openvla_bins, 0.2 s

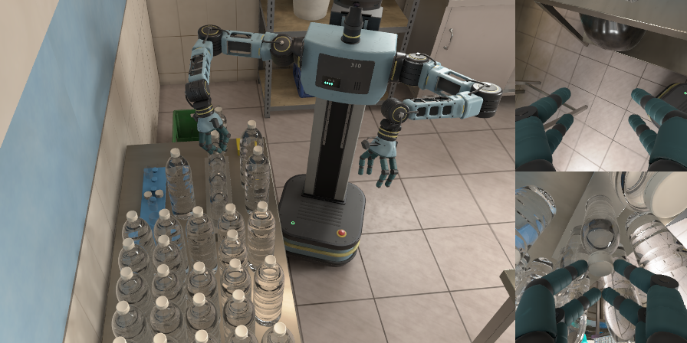R -138 -80 1639, 27 85 45, 74 -48 46, 28, tips 18 -23 131, 19 22 131, -19 9 127, -19 -8 126. L 371 17 1482, -18 90 39, -46 -43 78, 71, tips 19 43 131, 19 -44 131, -19 -44 131, -19 44 131. Base. Camera 1371, 1 -69 -72

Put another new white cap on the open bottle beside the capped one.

127 128 129 130 127 127 108 128 122 128 128 134 128 128 140 130 128 116 131 128 128 128 128 128 128 160 128 128 128 128 128 128 128 128 128 128 128 128 128 128 128
